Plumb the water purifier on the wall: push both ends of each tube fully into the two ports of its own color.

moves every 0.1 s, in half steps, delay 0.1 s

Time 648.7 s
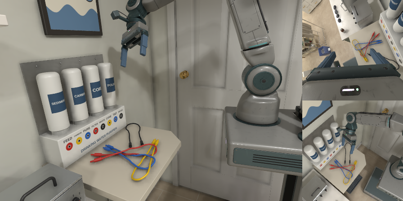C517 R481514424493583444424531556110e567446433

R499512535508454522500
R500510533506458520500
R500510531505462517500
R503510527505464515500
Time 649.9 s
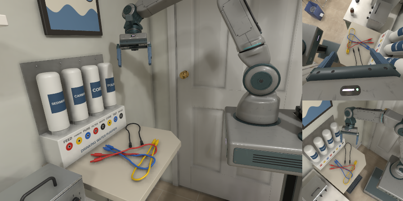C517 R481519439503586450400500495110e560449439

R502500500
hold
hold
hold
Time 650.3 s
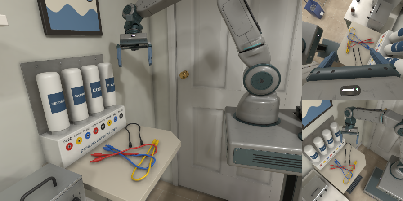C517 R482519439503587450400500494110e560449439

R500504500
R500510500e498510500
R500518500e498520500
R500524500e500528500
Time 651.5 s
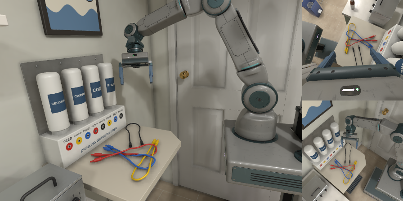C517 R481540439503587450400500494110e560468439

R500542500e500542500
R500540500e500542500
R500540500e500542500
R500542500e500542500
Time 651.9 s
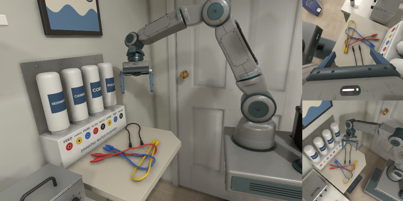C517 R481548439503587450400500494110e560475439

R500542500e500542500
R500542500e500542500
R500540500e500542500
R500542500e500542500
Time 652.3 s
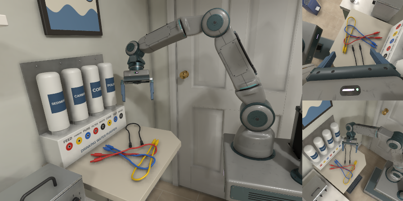C517 R481558439503587450400500494110e560485439

R500540500e500542500
R500542500e500542500
R500540500e500542500
R502540500e500542500
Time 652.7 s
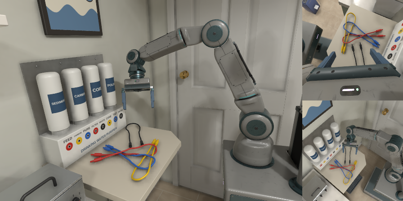C517 R481567439503587450400500494110e560494439

R502540500e500542500
R500544500e498542500
R500542500e498542500
R500542500e500542500
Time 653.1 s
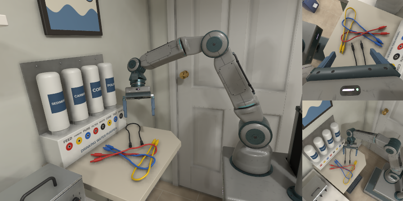C517 R481576439503587450400500494110e560503439

R500540500e500542500
R500540500e500542500
R500542500e500542500
R500542500e500542500
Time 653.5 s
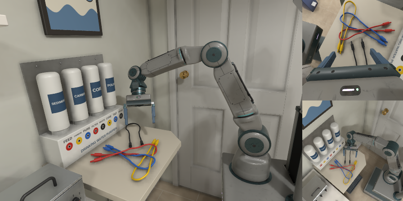C517 R481585439503587450400500494110e560512439

R500538500e500542500
R500530500e502542500
R500520500e502532500
R500512500e500516500
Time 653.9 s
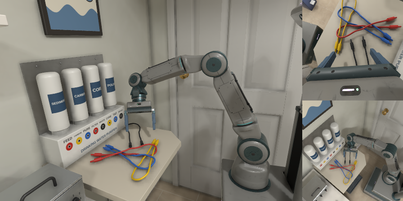C517 R481593439503587450400500494110e560522439

R500506500e498504500
hold
hold
hold
R501508494500498500460
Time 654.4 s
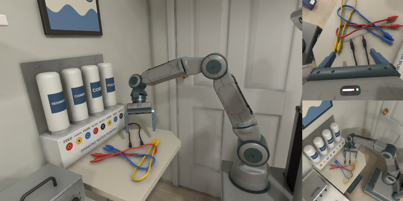C517 R481594439503587450400500494110e560524439

R502514488500498500460
R503516486500498500460
R502514488500500500460
R500516488
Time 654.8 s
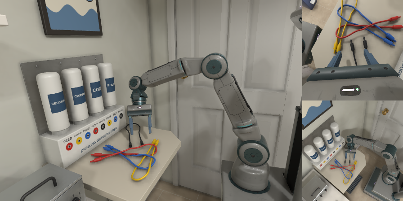C517 R482596437504587450400500493070e560523438

R501516486
R501522486
R501526484500498500500
R501528484
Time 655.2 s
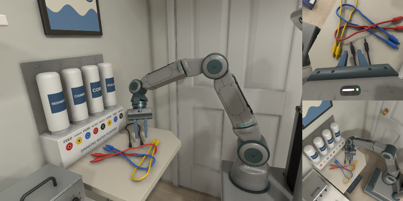C517 R482600434504587450400500493030e560523438

R501526484
R500516490
hold
R500506498498500500470
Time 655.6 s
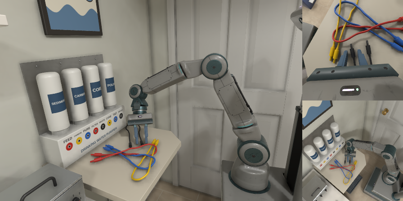C517 R482604431504587450400500492031e559524437

hold
R496506497
hold
hold
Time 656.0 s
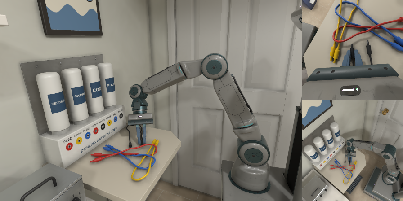C517 R482604431504586450400501492012e559524438

hold
R496488497500510502500
R494470499502520502500
R494456501502530500500
R487458502500536500500
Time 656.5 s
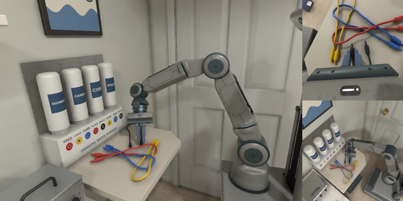C517 R482601431500586450400500500012e562523437

R484464501500536500500
R482472500500536500500
R479478502500538500500
R481482502500538500500
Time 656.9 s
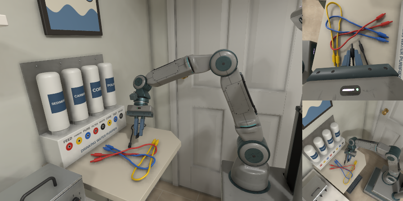C517 R478594431487587452404500526012e567520434

R479484502502538500500
R479488502502538500500
R479490504500536500500
R477492504500536500500
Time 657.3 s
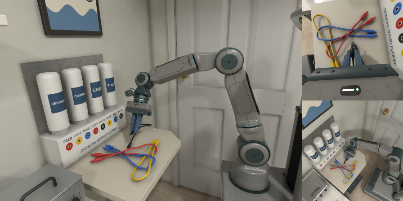C517 R474590432474587459415500553012e571519431

R477492504502538500500
R479492504502538500500
R479494504500538498500
R477498504500536498500
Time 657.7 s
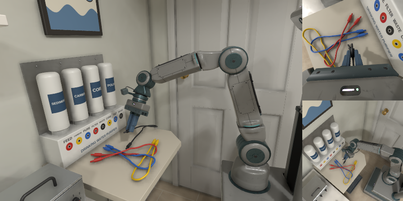C517 R468589433463588470436500577012e573518429

R477498504500536500500
R479496504500538500500
R479496504500538500500
R479496504500538500500
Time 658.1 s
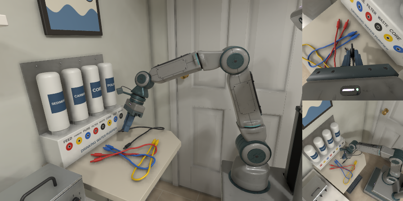C517 R463588433456588481460500592012e573518427

R478498506500538498500
R478498506500538498500
R478498506500536500500
R478498506500536500500
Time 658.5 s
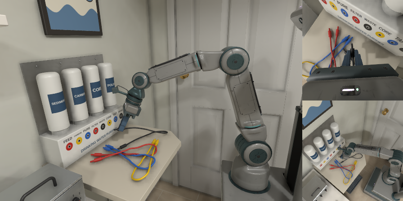C517 R459588434454589493485500599012e572518426

R476498507500538500500
R476500507500538498500
R476500509498538498500
R476500509498538500500
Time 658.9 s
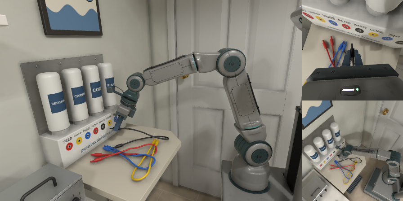C517 R454587436455589506512499599012e567519423

R475502511500536500500
R475502511500532500500
R477502512500524500500
R484502509500514500500
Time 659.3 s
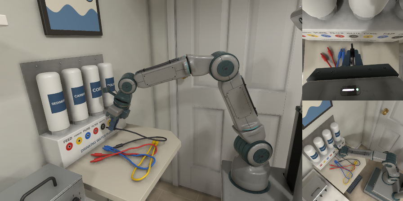C517 R449588438458589517538500592012e560522420

R493502505500506500500
R498502502500502500500
hold
hold
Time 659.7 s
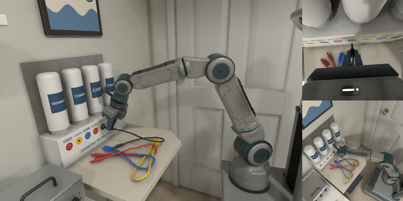C517 R446588439460589520545500590012e557524420

hold
hold
hold
R500498502
R494498509498502500500
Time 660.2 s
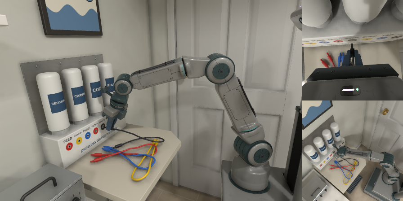C517 R446588439460589520545500590012e557524420

R487500514
R485502513
R486502507
R486498509
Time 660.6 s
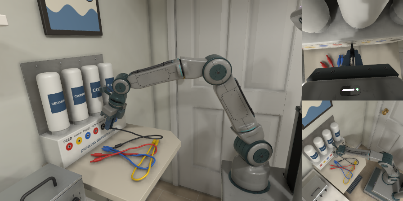C517 R444588441460590520545501589012e554525420

R483500513502500502500
R480500516503500505500
R480498516
R478498520503502505500
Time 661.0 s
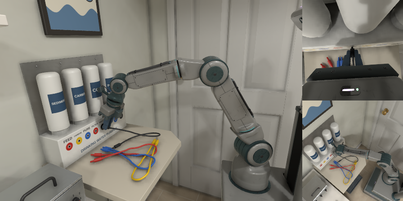C517 R442588442460589520545500589012e552526421

R477498522505502507500
R477498524
R474498525504500509500
R474498525
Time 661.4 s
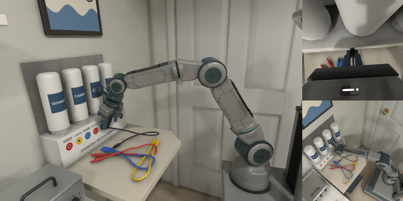C517 R441588443461590520545500589012e550527421

hold
R484498517505502507500
R494498509503502505500
R499500506502500502500
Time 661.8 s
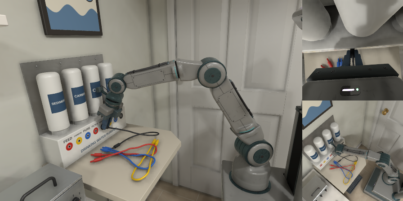C517 R440588443460590519545501589012e550527421

R504500503
R504500501
hold
R504500501
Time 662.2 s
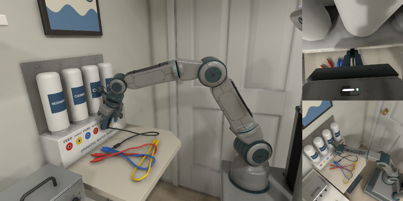C517 R440588443459589520545501589012e551526421

hold
R504500501500500498514
R502500500
R502496498
